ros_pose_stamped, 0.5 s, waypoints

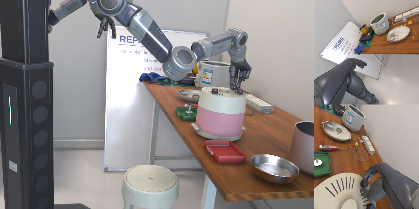R 546 -511 212, -1 0 -100, 100 -4 -1, 28, tips 16 26 124, 24 69 125, 6 70 125, -10 42 56, -22 42 51. L 512 217 349, 0 0 -100, -100 0 0, 96, tips 15 12 123, 23 -106 124, 6 -106 125, -10 -40 66, -21 -39 60. Base. Camera -702 -907 460, 81 51 -28, 55 -83 9
right_pose: {position: {x: 0.5465, y: -0.5113, z: 0.2116}, orientation: {x: -0.719, y: -0.695, z: 0.001, w: 0.004}}
right_gripper: {position: 0.0281}
right_thumb: {thumb_x: 0.0157, thumb_y: 0.0262, thumb_z: 0.1237}
right_index: {index_x: 0.0242, index_y: 0.0690, index_z: 0.1249}
right_middle: {middle_x: 0.0063, middle_y: 0.0697, middle_z: 0.1250}
right_ring: {ring_x: -0.0102, ring_y: 0.0416, ring_z: 0.0564}
right_little: {little_x: -0.0219, little_y: 0.0416, little_z: 0.0511}
left_pose: {position: {x: 0.5125, y: 0.2165, z: 0.3487}, orientation: {x: 0.707, y: -0.707, z: -0.001, w: 0.000}}
left_gripper: {position: 0.0960}
left_thumb: {thumb_x: 0.0151, thumb_y: 0.0123, thumb_z: 0.1230}
left_index: {index_x: 0.0232, index_y: -0.1055, index_z: 0.1243}
left_middle: {middle_x: 0.0059, middle_y: -0.1062, middle_z: 0.1253}
left_ring: {ring_x: -0.0100, ring_y: -0.0403, ring_z: 0.0664}
left_little: {little_x: -0.0210, little_y: -0.0386, little_z: 0.0599}
base: {forward: 0.0000, left: 0.0000, turn_left: 0.000}

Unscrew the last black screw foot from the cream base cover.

right_pose: {position: {x: 0.5477, y: -0.5095, z: 0.2115}, orientation: {x: -0.971, y: -0.237, z: 0.001, w: 0.004}}
right_gripper: {position: 0.0317}
right_thumb: {thumb_x: 0.0152, thumb_y: 0.0237, thumb_z: 0.1237}
right_index: {index_x: 0.0242, index_y: 0.0694, index_z: 0.1249}
right_middle: {middle_x: 0.0063, middle_y: 0.0694, middle_z: 0.1250}
right_ring: {ring_x: -0.0102, ring_y: 0.0405, ring_z: 0.0643}
right_little: {little_x: -0.0211, little_y: 0.0397, little_z: 0.0576}
left_pose: {position: {x: 0.5132, y: 0.2173, z: 0.3478}, orientation: {x: 0.707, y: -0.707, z: -0.001, w: 0.001}}
left_thumb: {thumb_x: 0.0151, thumb_y: 0.0120, thumb_z: 0.1231}
left_index: {index_x: 0.0231, index_y: -0.1057, index_z: 0.1242}
left_middle: {middle_x: 0.0060, middle_y: -0.1062, middle_z: 0.1253}
left_ring: {ring_x: -0.0101, ring_y: -0.0405, ring_z: 0.0663}
left_little: {little_x: -0.0207, little_y: -0.0385, little_z: 0.0599}
